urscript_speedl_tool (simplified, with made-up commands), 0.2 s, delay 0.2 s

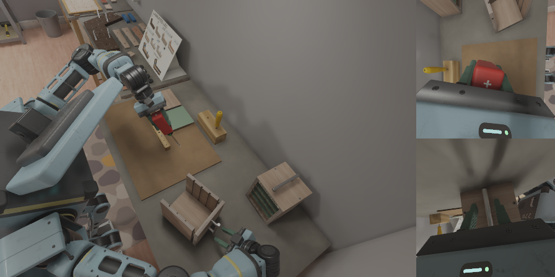R 147 873 198, -60 64 49, -63 0 -78, 37. L -110 670 564, 47 84 -27, -87 38 -30, 42. Base. Camera 944, 9 79 60, 99 -11 0

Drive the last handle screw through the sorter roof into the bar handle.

right: speedl(in_tool([0.000, 0.000, 0.000, 0.00, 0.00, 0.00]), a=5)
right: rq_move(169)
left: speedl(in_tool([0.113, -0.016, 0.028, 0.25, 0.15, 1.02]), a=5)
left: rq_move(181)
set_base([0.000, 0.000, 0.00])
